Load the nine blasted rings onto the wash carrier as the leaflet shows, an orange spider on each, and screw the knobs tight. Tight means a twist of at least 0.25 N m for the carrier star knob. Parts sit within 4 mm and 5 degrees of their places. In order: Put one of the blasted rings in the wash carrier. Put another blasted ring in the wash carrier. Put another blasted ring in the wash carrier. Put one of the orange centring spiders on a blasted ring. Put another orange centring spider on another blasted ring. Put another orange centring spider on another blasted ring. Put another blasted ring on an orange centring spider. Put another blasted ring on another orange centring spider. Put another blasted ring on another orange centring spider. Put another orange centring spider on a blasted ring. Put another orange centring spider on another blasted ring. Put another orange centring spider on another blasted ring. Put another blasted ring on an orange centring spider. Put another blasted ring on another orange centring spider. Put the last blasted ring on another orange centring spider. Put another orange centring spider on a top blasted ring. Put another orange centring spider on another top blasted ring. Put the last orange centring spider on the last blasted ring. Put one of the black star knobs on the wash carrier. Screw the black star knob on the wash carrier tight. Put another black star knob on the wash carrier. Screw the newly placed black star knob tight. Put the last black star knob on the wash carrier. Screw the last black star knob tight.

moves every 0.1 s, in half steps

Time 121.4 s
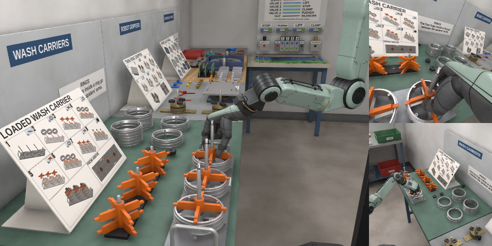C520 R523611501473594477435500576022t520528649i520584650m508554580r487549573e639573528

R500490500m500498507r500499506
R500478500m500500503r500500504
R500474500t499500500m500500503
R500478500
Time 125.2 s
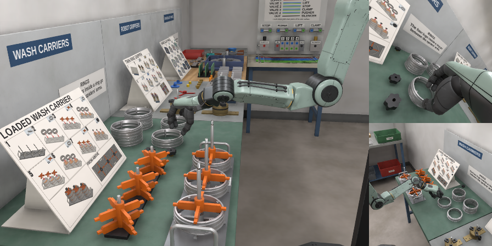C520 R495612551476595522431467565032t519531649i531581650m508582649r487548580e618570527

R496530508504500502500
R498516501
R500506500
hold
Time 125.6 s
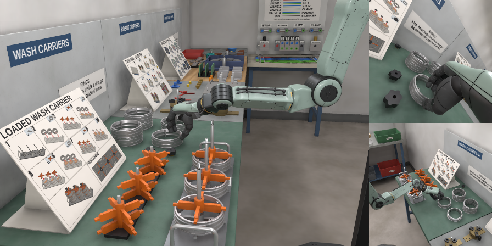C520 R494616552475594524432466565032t519531649i531582650m508582649r487548580e618570527

hold
hold
R500512500t500503500i500498500m500499501
R500524500t500506500i500495500m500496501
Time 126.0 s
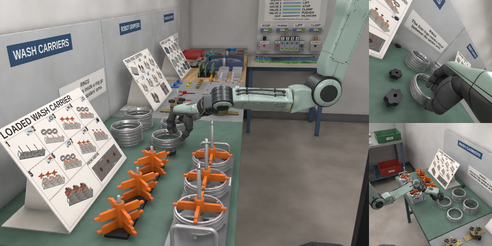C520 R494618552475594524432466565030t519532649i531581650m508581650r487548580e618570527

R500528500
R500526500t500505500i500495500m500494500
R500520500t500505500i500495500m500494500
R500512500t500505500i500495500m500494500
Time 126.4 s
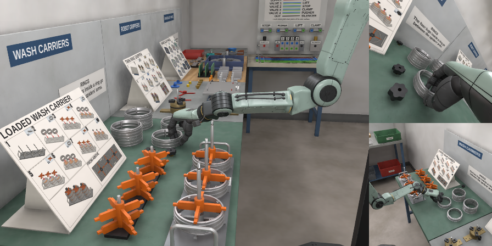C520 R494623552475594524432466565016t520539649i531574650m508574650r487548580e617570527

R502506499t500505500i500495500m500494500
Rt500505500i500495500m500494500
R500500500t500505500i500495500m500494499
Rt500503500i500495500m500498499
